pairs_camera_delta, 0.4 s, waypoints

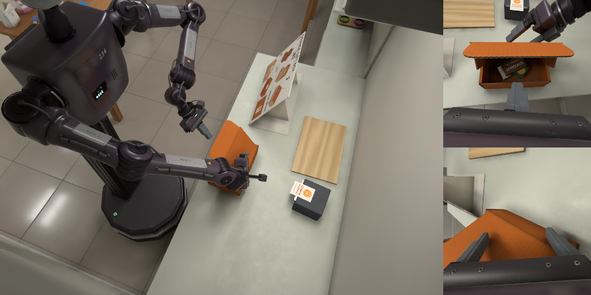R 102 85 1232, 26 -11 96, 3 99 10, 104. L -53 -48 1211, 57 68 46, -50 73 -46, 0. Base. Camera 1996, -1 -52 -86

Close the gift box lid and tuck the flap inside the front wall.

R: position x=+0 y=+0 z=+0 rotation rx=-0.1 ry=-0.1 rz=-0.1 | L: position x=-12 y=+12 z=-63 rotation rx=+1.9 ry=+4.3 rz=+10.1 | base forward=+0 left=+0 turn_left=+0.0
